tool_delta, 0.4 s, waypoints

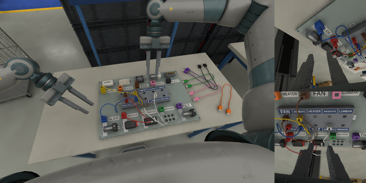R 79 427 389, 1 88 -47, 100 0 2, 33. L -227 473 214, 62 75 -23, 34 0 94, 33. Base. Head -11 57. Camera 644, 0 84 54, 100 0 0

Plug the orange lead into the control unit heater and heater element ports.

R500500500500500500500 L468532462526511534500 B500500500
